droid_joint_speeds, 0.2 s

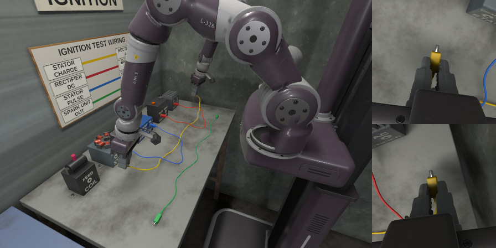R joints 29 50 1 104 25 11 -44, 482 -396 89, 25 -4 -97, -16 -99 0, 12. L joints 10 37 19 103 2 7 -3, 485 266 91, 24 4 -97, 16 -99 0, 12. Torso joints 761. Base. Camera 119 619 535, 32 -79 -53, -92 -39 1

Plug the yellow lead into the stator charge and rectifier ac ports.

[-0.02, 0.24, -0.06, -0.41, -0.07, 0.34, -0.40, 1.00, -0.02, 0.10, 0.21, -0.48, 1.07, 0.20, -1.59, 1.00, 0.000, 0.000, 0.000, 0.00]
